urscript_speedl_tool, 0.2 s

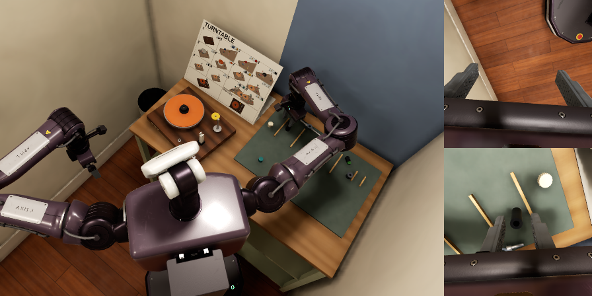R 359 1199 781, 0 100 0, -50 0 87, 36. L -408 1105 513, 0 100 0, 54 0 -84, 110. Base. Camera 1293, 5 88 47, 100 -6 0

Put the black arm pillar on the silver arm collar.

speedl(in_tool([-0.080, -0.025, 0.038, 0.01, 0.04, -0.30]), a=5) # right
rq_move(172) # right
speedl(in_tool([0.001, 0.001, 0.000, 0.00, 0.00, 0.00]), a=5) # left
rq_move(0) # left
set_base([0.000, 0.000, 0.00])
